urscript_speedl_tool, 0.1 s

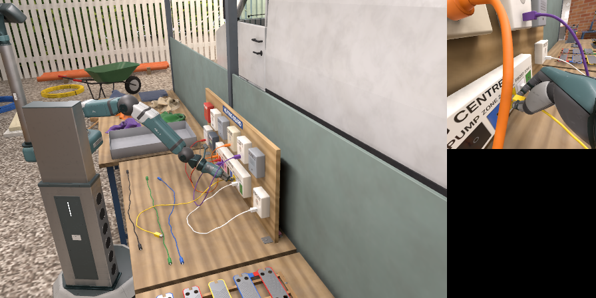R -6 836 1552, 67 66 34, 48 -4 -87, 4, tips 14 35 125, 15 62 126, 7 45 63. Base. Camera 964, -2 40 92, 100 4 0

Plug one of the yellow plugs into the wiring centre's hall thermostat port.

speedl(in_tool([0.000, 0.000, 0.000, 0.00, 0.00, 0.00]), a=5)
rq_move(255)
set_thumb([0.004, 0.060, -0.025])
set_index([0.010, -0.061, -0.030])
set_middle([0.000, 0.000, 0.000])
set_base([0.000, 0.000, 0.00])
